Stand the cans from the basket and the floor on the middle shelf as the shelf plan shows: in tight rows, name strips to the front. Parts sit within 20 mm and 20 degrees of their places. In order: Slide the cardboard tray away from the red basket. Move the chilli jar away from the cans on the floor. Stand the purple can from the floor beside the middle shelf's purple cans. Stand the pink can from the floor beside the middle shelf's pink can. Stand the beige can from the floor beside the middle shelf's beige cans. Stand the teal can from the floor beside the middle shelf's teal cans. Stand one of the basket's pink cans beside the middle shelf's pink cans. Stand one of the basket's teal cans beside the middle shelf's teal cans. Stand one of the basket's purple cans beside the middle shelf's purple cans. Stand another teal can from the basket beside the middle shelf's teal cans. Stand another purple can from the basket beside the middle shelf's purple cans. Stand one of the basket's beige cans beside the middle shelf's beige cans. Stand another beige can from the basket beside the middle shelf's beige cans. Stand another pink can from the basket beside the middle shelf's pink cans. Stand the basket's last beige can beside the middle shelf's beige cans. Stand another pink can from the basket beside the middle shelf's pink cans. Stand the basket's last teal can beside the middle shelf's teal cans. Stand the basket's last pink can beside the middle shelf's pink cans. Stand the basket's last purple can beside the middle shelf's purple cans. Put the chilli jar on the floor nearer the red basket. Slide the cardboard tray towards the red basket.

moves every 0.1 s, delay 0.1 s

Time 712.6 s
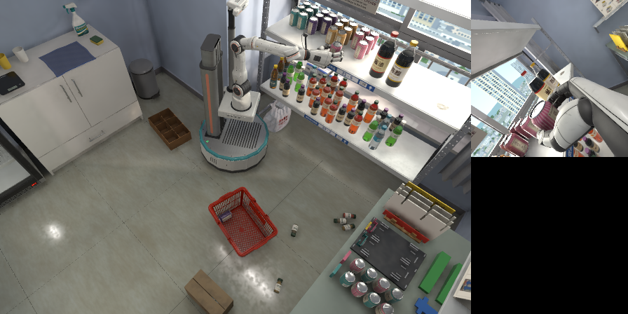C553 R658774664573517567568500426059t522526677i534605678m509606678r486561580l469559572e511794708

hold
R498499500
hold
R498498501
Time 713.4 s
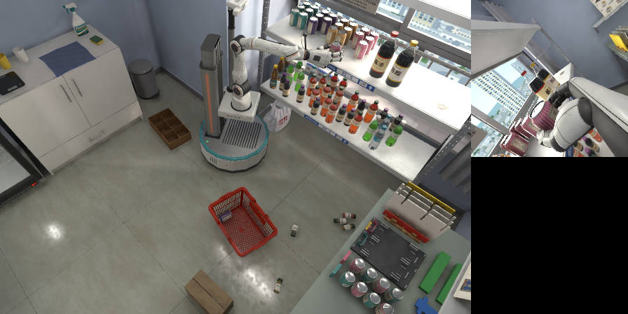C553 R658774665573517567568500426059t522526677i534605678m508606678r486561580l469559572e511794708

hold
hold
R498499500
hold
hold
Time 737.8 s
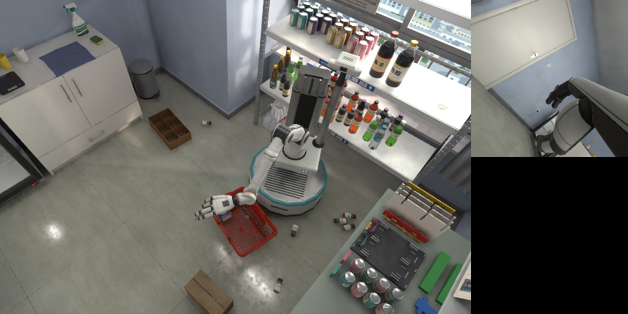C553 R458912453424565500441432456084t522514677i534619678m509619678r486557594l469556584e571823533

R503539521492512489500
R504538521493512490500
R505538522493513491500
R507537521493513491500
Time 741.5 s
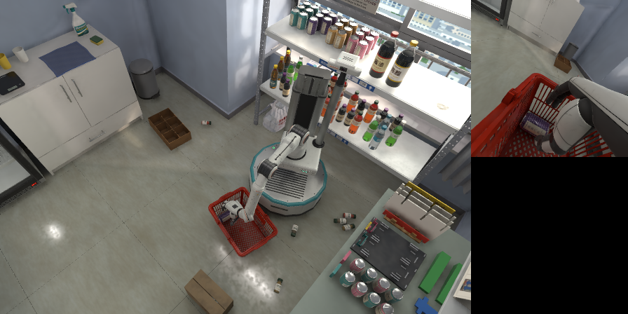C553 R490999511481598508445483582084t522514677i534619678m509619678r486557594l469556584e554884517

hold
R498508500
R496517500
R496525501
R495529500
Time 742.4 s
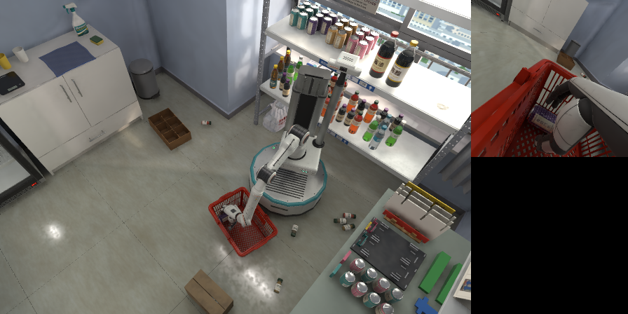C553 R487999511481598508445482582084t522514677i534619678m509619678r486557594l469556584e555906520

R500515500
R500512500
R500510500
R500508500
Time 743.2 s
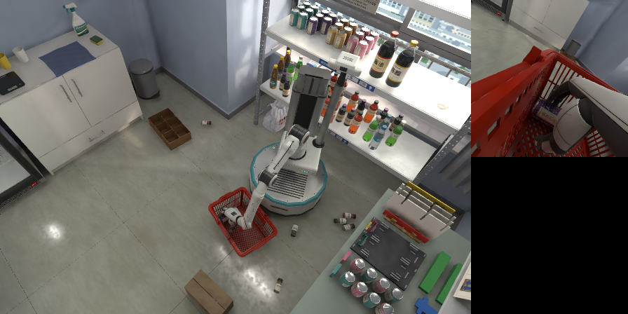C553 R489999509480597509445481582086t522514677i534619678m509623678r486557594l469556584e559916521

R508504489
R507504490m499494501
R508504490
R508505491
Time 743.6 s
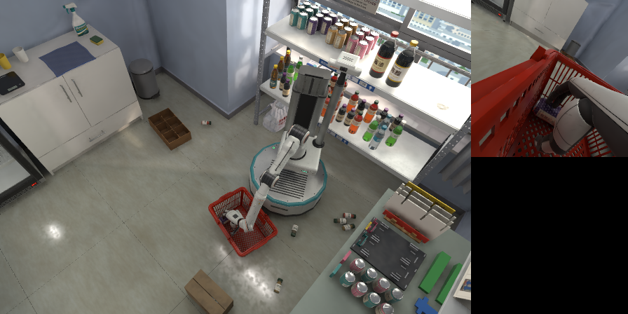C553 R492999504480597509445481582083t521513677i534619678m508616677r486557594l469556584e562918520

R508505492
R508505491m500502501
R508505491m500504501
R507505491m501504501
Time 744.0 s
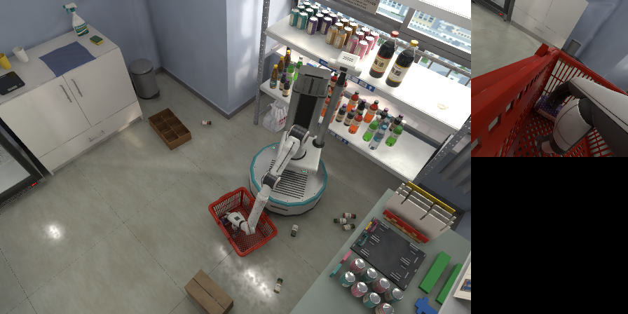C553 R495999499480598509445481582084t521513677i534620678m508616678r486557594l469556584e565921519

R507505491m501504501
R507506491i500499499
R507506491m500503500
R506504492m500503500
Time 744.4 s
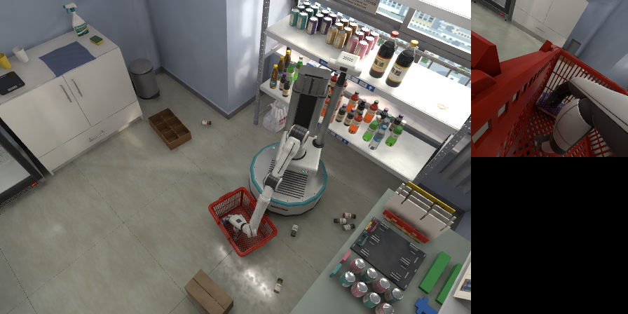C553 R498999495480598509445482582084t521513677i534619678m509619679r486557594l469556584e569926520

R503498495
R500489498i500500501m500500499
R498482501m500499499
R497479506499500499500
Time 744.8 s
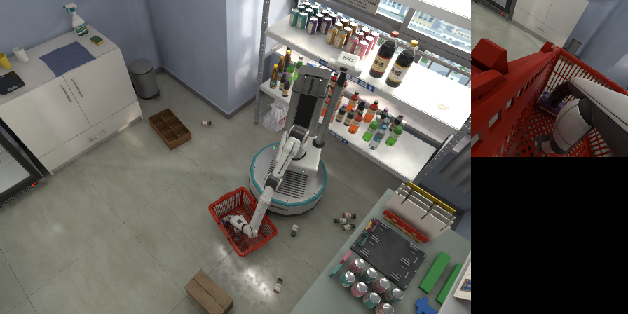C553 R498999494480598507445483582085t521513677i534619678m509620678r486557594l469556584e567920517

R494479515498500499500
R491481523497501498500
R489483529497501497500
R488483529497500497500
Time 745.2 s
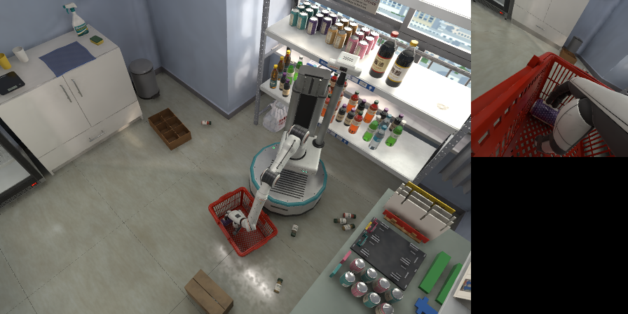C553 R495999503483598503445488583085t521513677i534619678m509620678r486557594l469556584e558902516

R490485525498500498500
R493489518499501499500
R497494509
R499498503
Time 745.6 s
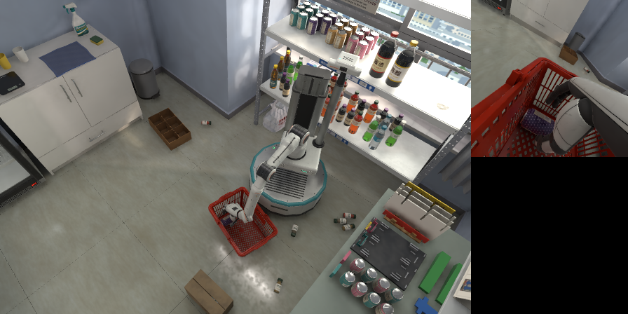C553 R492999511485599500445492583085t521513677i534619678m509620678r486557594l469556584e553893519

hold
hold
R498507502
R497515503
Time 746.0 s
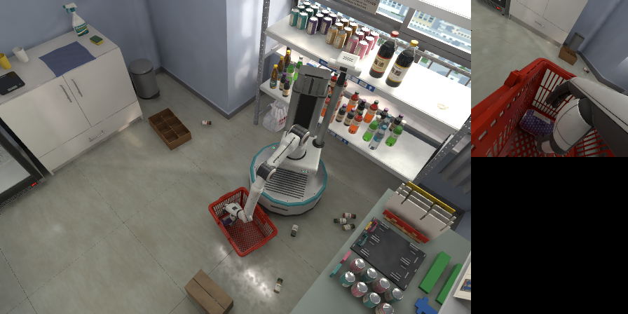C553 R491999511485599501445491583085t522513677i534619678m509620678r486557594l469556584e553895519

R497521504
R496521503
R498520503
R499516501
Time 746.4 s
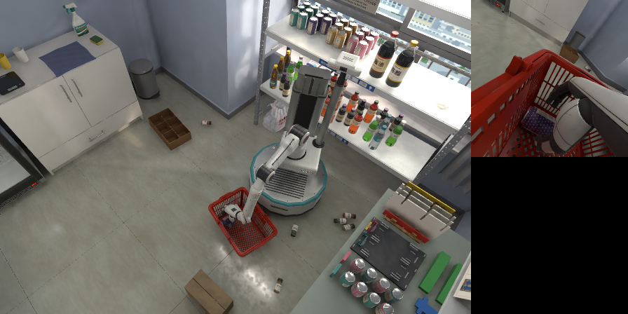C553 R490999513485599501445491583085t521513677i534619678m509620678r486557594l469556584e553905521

R500512500
R500510500
R500509501
R500508500
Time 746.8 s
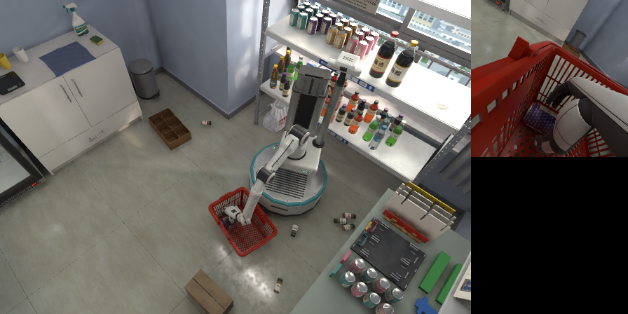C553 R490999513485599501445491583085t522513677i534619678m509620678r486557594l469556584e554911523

R503506496
R505502492
R508500489
R510500486m500499500
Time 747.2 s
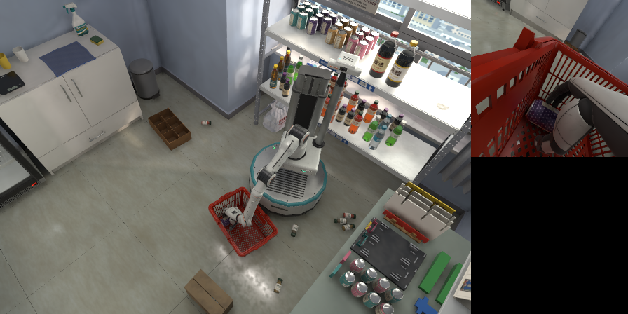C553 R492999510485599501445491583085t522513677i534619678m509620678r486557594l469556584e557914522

R511500483
R512499482
R512499482
R512499482
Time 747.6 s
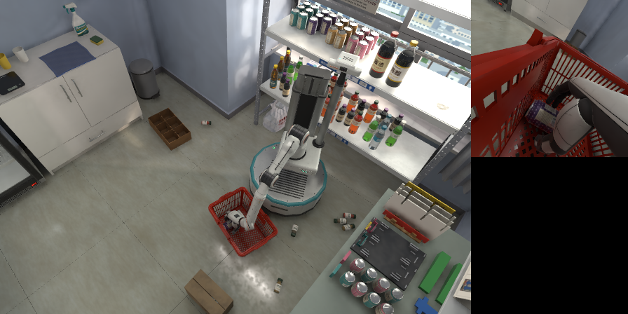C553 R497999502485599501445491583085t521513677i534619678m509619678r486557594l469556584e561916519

R512500482
R512499482
R512499482
R512500483
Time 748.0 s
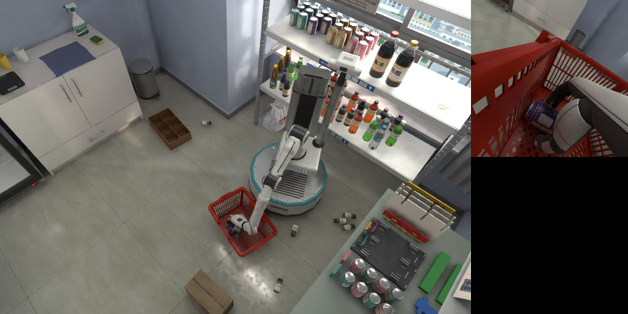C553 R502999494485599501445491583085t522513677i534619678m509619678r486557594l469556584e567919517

R510500485
R509499486
R507499489
R506499491
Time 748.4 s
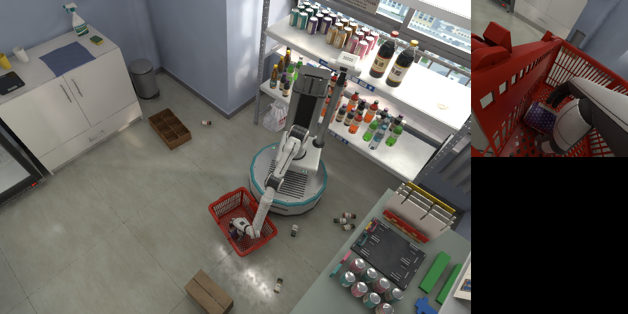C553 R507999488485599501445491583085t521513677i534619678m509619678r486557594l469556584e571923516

R503494495
R500488499
R498482500499499498500
R497477502498499495500
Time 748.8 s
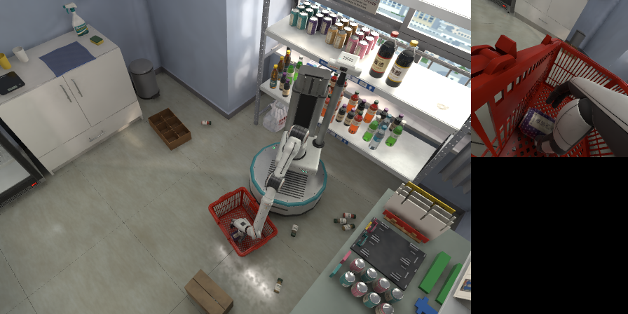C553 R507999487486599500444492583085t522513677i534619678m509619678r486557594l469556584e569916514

R493476504496500491500
R489477506494500488500
R488478507494500486500
R489480506494499486500
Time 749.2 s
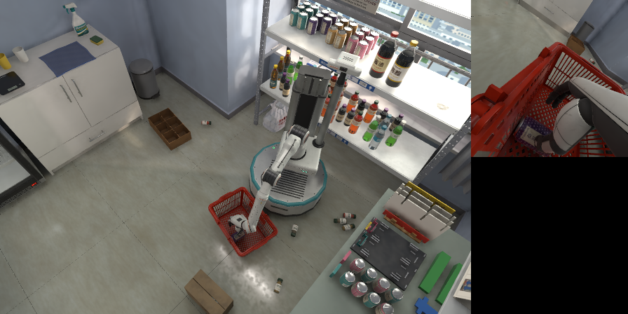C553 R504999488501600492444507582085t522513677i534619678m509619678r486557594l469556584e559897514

R488481506494499486500
R489483506495500487500
R492486504496500490500
R494490503497500493500
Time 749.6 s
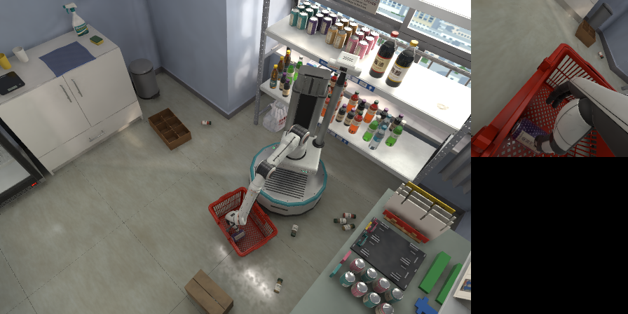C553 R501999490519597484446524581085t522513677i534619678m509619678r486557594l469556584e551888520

R497494502498500496500
hold
R500499500
hold
hold
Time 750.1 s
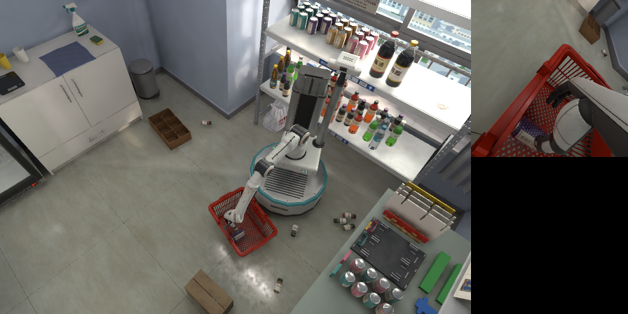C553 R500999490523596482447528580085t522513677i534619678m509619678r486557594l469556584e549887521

R500494501500499501500
R501488501500499503500
R502480502500499504500
R504476504500498504500
R506471505500498504500
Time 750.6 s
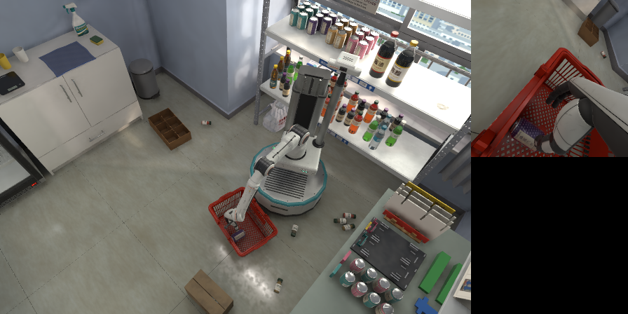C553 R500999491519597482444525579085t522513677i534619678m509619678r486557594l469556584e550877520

R508471505500498504500
R509471506500498503500
R511471507500498503500
R512472507499498503500
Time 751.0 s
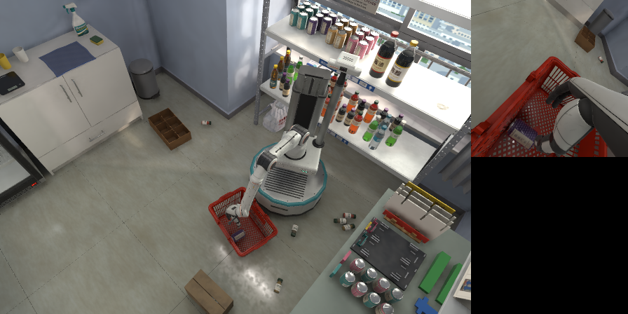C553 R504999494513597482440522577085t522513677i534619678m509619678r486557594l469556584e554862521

R513474507499497502500
R514476507499497502500
R515478507499498502500
R516480508498498501500
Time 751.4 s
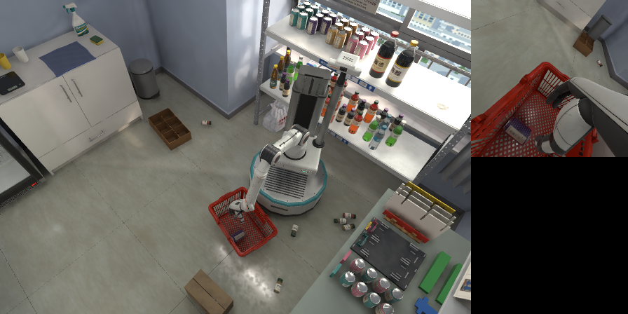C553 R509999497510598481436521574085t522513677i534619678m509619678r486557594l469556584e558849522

R516482507498497501500
R516484506498497501500
R516486505498497501500
R516489504497497500500
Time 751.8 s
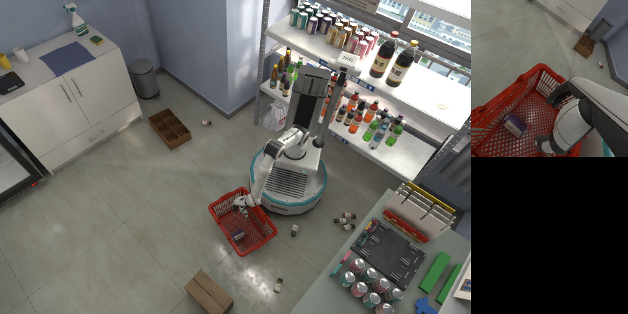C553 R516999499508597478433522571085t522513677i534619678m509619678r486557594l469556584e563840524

R516491504497497499500
R517492503497498499500
R517493502497498499500
R517496501497497499500
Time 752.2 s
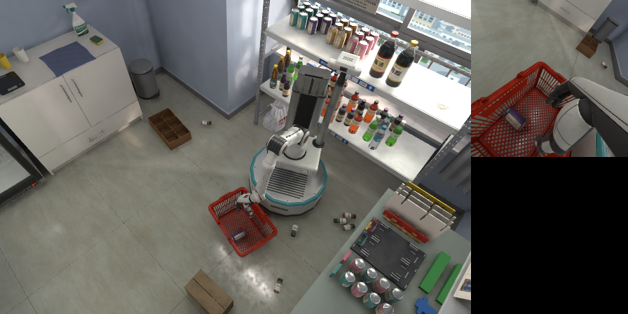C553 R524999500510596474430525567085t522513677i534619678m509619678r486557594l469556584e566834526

R517497501497497499500
R517498501497497498500
R517499500497497498500
R518499500497498498500
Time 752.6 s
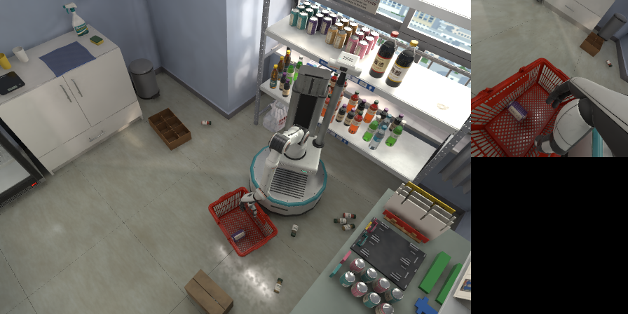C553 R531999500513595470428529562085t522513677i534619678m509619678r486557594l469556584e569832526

R518499501497498497500
R518499502497497497500
R519499503497497497500
R515497503498498497500
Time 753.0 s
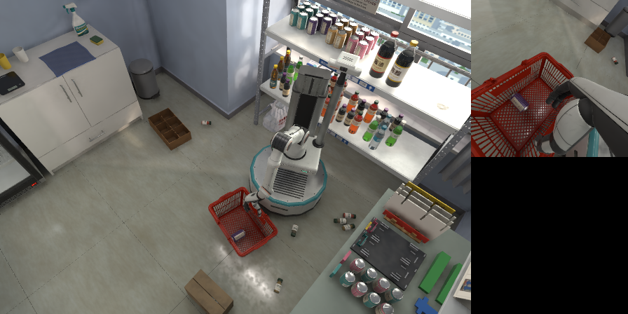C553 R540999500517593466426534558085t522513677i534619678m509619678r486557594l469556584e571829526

R511497503
R506498503
R502499502499500499500
hold
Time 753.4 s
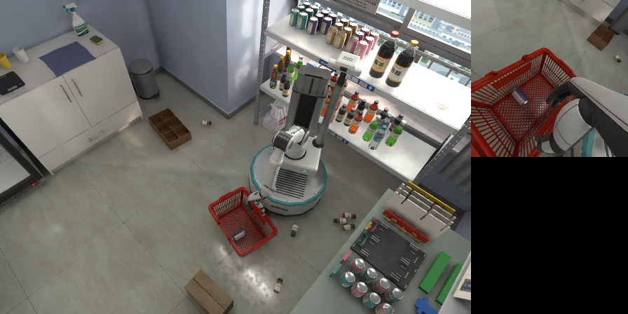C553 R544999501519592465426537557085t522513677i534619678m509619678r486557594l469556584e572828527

hold
B500500498
B500499490
B501497475
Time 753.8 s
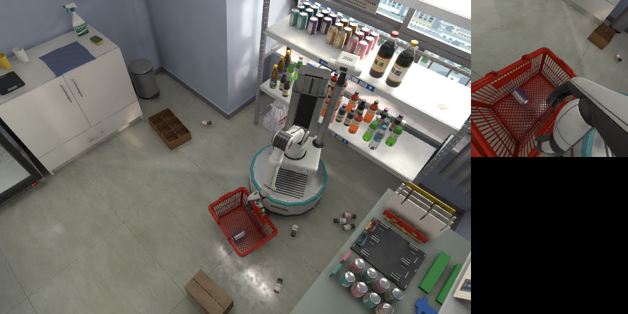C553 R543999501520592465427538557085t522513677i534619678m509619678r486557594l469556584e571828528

B502496459
R500500500 B503494446
B503493438
B503493438
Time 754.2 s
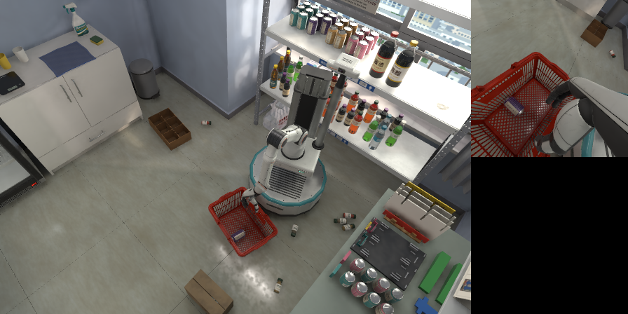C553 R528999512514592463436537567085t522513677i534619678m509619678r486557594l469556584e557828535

B503494442
B502495451
B502497464
B501499481
